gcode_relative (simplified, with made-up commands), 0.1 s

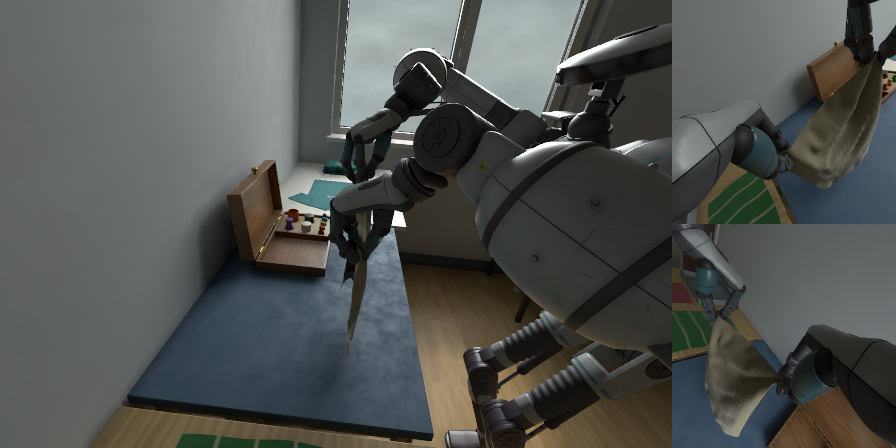R 609 6 1172, 10 7 -99, 86 50 13, 0, tips 20 47 154, 29 61 154, 5 60 155. L 603 245 1116, -2 -16 -99, -96 28 -2, 0, tips 22 -49 154, 31 -64 155, 6 -60 154. Base. Camera 626 728 1401, 4 -90 -44, -99 -8 7

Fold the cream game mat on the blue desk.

T1 G91 G1 X-14.3 Y-5.3 Z-6.6 A-0.4 B1.0 C-4.0 S0.0
T2 G91 G1 X-11.9 Y3.1 Z5.1 A2.2 B-1.1 C1.1 S0.0
